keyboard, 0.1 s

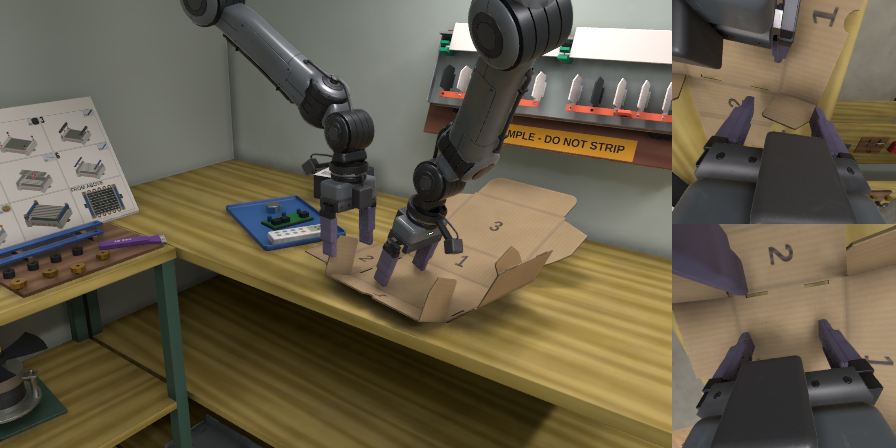R 122 493 1076, -25 93 28, 75 0 67, 94. L 22 441 1081, 0 100 -2, -74 -2 -67, 81. Base. Camera 512, 0 35 94, 100 0 0

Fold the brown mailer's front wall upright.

L> x1
